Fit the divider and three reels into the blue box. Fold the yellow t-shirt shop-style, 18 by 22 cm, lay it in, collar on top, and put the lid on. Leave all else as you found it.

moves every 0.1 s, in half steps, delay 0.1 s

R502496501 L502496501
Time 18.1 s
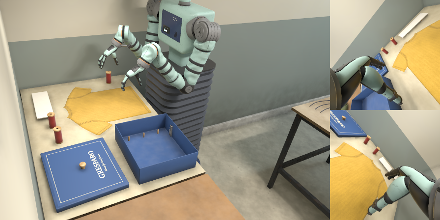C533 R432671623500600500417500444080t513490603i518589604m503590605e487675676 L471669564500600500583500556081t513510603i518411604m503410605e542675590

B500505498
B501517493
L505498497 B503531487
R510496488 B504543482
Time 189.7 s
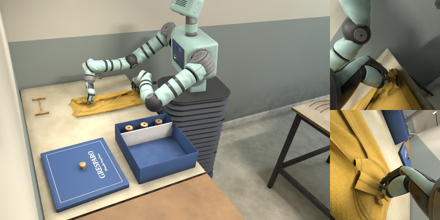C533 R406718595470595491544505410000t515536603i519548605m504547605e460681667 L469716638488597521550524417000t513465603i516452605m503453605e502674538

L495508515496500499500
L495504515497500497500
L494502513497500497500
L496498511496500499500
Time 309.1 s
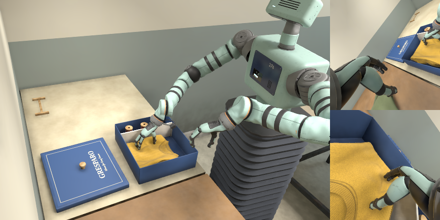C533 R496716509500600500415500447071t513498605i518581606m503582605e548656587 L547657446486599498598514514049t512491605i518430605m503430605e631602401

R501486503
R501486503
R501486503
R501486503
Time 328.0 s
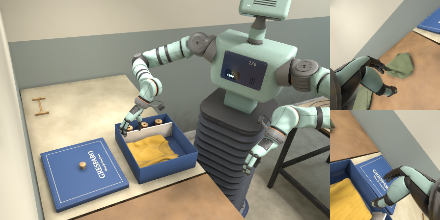C533 R480681488500600500423500436061t512502605i518576606m504576605e481641577 L586657420490599490570514570049t512491605i518430605m503430605e680602435

R502498515500504500500 B502498508
R500498513 B502498507
R501496511500502500500 B501498506
R501498509 B501499504
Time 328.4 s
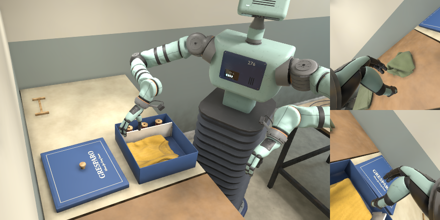C533 R480681488500600500423499437061t512502605i518576606m504576605e478640576 L588657420490599490568514572049t512491605i518430605m503430605e682602437

R502498507 B501499503
hold
R501496503
hold
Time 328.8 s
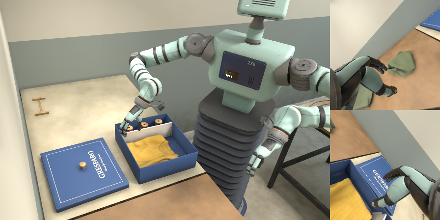C533 R480681488500600500423500436061t512502605i518576606m504576605e477640576 L588657419490599490568514572049t512491605i518430605m503430605e682602438

hold
R483496493
R463496484i500501500
R452498481t500504500i500498500m500498500
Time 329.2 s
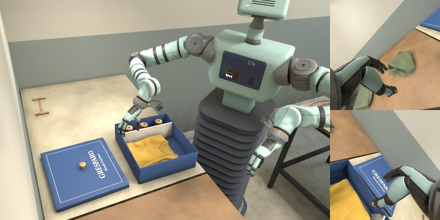C533 R477681487500600500423500436061t512502605i518576606m504576605e477640575 L588657419490599490568514572049t512491605i518430605m503430605e682602438

R448500480t500501500i500499500m500499500
R444500478t500503500i500498500m500498500
R442500478t500499500m500499500
R441502475m500500501
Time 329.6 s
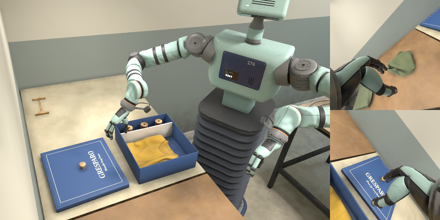C533 R465682482500600500423500436058t513504605i518575606m504575605e477639572 L588657419490599490568514572049t512491605i518430605m503430605e682602438

R441506475t500500499m500499500
R443508476t500504500i500499500
R442512478t500501500
R446514479
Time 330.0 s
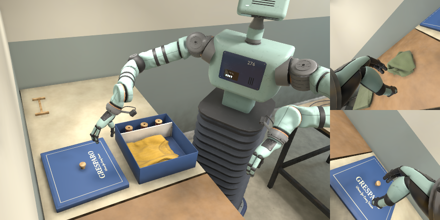C533 R451684476500600500423500436055t513506604i518574606m504574605e476639567 L588657419490599490568514572049t512491605i518430605m503430605e682602438

R450516480t500499500i500499500
R455520482
R459522485t500501500i500499500m500499500
R464526487t500504500i500499500
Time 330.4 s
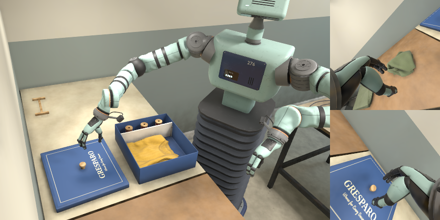C533 R441688472500600500423501436056t513505605i517573606m504574605e477640559 L588657419490599490568514572049t512491605i518430605m503430605e682602438

R470526489t500502500m500498500
R478528491t500503500i500499500
R481528492t500507500i500495500m500497500
R485528495t500501500i501500500m500499500
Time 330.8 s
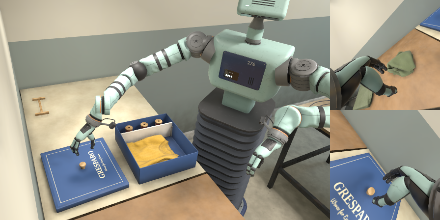C533 R434695469500600500423500436052t513508605i517572606m504572605e479641553 L588657419490599490568514572049t512491605i518430605m503430605e682602438

R490528497t500498500i501500500
R494526498i500501500
R496524499t500498500
R498522499500498500500
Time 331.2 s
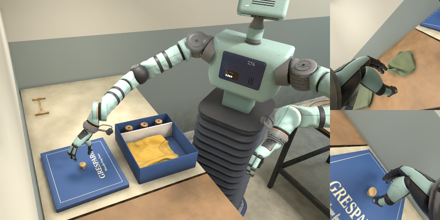C533 R431703468500600500423500436050t513508605i518571606m504571605e481643548 L588657419490599490568514572049t512491605i518430605m503430605e682602438

R499518502
R501508503
hold
hold
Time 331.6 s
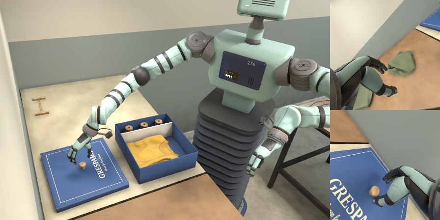C533 R431706468500600500424500435050t513508605i518571606m504571605e483645546 L588657419490599490568514572049t512491605i518430605m503430605e682602438

hold
hold
hold
R504496499
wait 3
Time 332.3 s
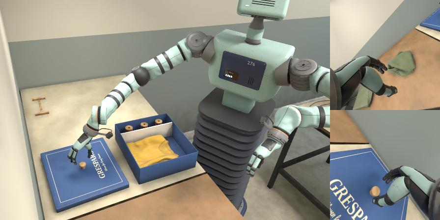C533 R431706467500600500424500435050t513508605i518571606m504571605e483645546 L588657419490599490568514572049t512491605i518430605m503430605e682602438

R501500503i500499500m500499500
R501506503t500501500
R501508503t500504500i500498500
R501508503t500502500m500498500
R501510503t500503500i500498500
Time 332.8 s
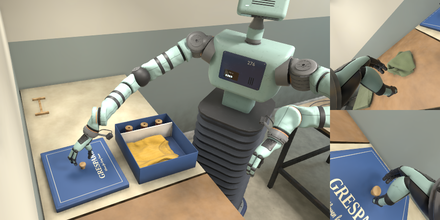C533 R431708467500600500424500435048t513509605i518570606m504570605e483645546 L588657419490599490568514572049t512491605i518430605m503430605e682602438

R501512503t500508499i500495499m500496499
R501512503t500501500i500499500m500499500
R501512503t500506500i500496500m500497500
R501512503t500497500i500501500m500500501
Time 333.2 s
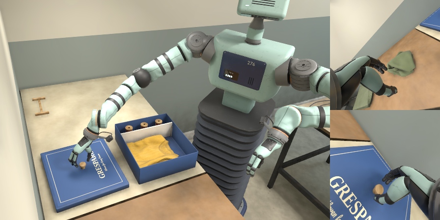C533 R431711467500600500424500435039t513514604i518566605m504567605e484646544 L588657419490599490568514572049t512491605i518430605m503430605e682602438

R503512503t500498500i500499500m500499500
R503512503i500501500
R501510503i500499500
R501508503
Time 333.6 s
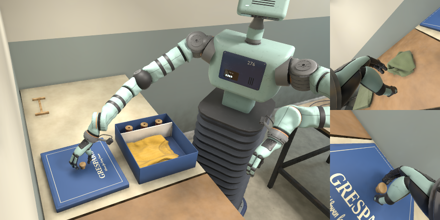C533 R431715468500600500424500435041t513513604i518566605m504566605e486647543 L588657419490599490568514572049t512491605i518430605m503430605e682602438

R501504503
R501500503
hold
hold
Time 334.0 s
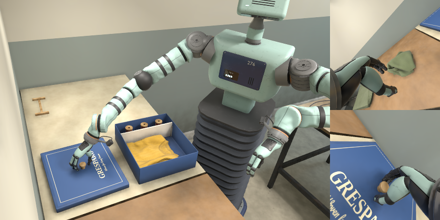C533 R431716468500600500424500435040t513513604i518565605m504566605e486648542 L588657419490599490568514572049t512491605i518430605m503430605e682602438

Rt500503500i500497500m500498500
Rt500505500i500495500m500495500
Rt500505500i500495500
Rt500504500i500495500m500495500
Rt500504500i500495500m500495500
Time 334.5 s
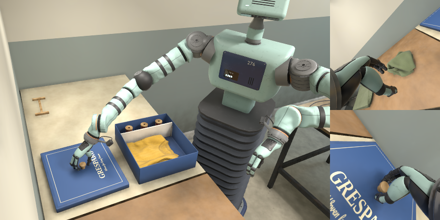C533 R431716468500600500424500435033t513516604i518561605m504562605e486648542 L588657419490599490568514572049t512491605i518430605m503430605e682602438

Rt500504500i500495500m500496500
Rt500504500i500495500m500495500
Rt500504500i500495500m500495500
Rt500504500i500495500m500495500
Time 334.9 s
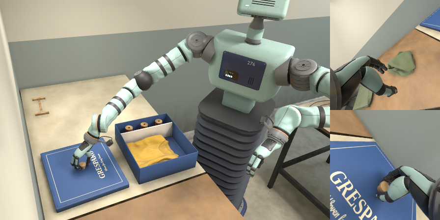C533 R431716468500600500424500435021t513521605i518554605m504556605e486648542 L588657419490599490568514572049t512491605i518430605m503430605e682602438

Rt500504500i500499500m500495500
Rt499500500i500501500m500495500
Rt500499500m500495500
Rt500504499i500496499m500500499
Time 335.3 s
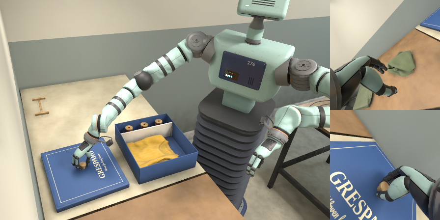C533 R431716468500600500424500435017t512522605i518554606m504550606e486648542 L588657419490599490568514572049t512491605i518430605m503430605e682602438

Rt501510498i500493498m500499499
hold
Rt501510497i500494498m500498499
hold
Ri499493498
Rm500497499
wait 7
R501494503
R501492503
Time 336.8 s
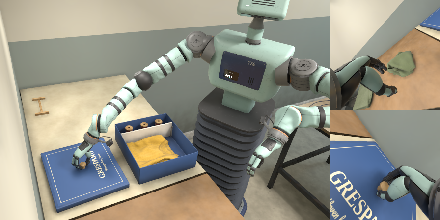C533 R431717468500600500424500435013t513525604i518552605m504550605e486648542 L588657419490599490568514572049t512491605i518430605m503430605e682602438

R501490503
R503490503
R504488501
R502488501
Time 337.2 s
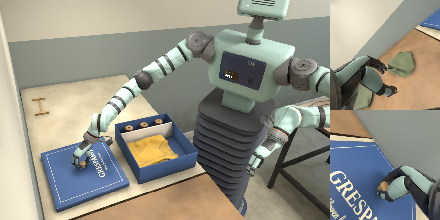C533 R431716468500600500424500435013t513525604i518552605m504550605e486648543 L588657419490599490568514572049t512491605i518430605m503430605e682602438

R501486503
R501484503
R502484501t500510498i500492498
R502484501t500512497i500491497m500496498
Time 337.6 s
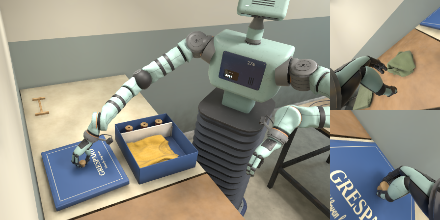C533 R431714468500600500424500435013t513525604i518552605m504550605e485647544 L588657419490599490568514572049t512491605i518430605m503430605e682602438

R503484503
R503484503t501512497
R501486503i499491497
R502488501
